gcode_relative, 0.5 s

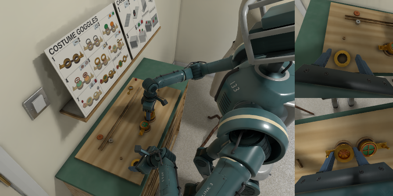R 461 -49 50, -2 0 -100, -8 100 1, 58. L 410 243 62, 65 -9 -76, -14 -99 0, 75. Base. Camera 196 625 911, 27 -65 -71, -92 -39 0

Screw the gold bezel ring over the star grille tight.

T1 G91 G1 X-0.7 Y-0.7 Z-0.8 A-0.3 B-0.1 C-56.6 S55.4
